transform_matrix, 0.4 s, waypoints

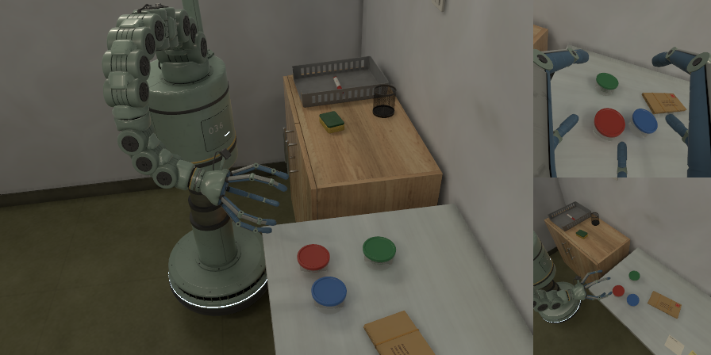R 538 -192 961, 83 46 -32, 28 -83 -48, 137, tips 0 -79 192, 69 -22 192, 43 59 192, -43 59 192, -69 -22 192. Camera 1187 -893 1797, -55 57 -62, 76 64 -8
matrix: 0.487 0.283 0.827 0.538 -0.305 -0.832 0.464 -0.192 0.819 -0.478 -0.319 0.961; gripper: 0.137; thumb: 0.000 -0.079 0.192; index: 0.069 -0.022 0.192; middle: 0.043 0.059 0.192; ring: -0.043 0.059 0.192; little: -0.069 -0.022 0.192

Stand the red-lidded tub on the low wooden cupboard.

matrix: 0.616 0.010 0.787 0.556 -0.349 -0.893 0.284 -0.176 0.706 -0.450 -0.547 0.941; gripper: 0.118; thumb: 0.000 -0.064 0.192; index: 0.062 -0.020 0.192; middle: 0.037 0.053 0.192; ring: -0.037 0.053 0.192; little: -0.062 -0.020 0.192
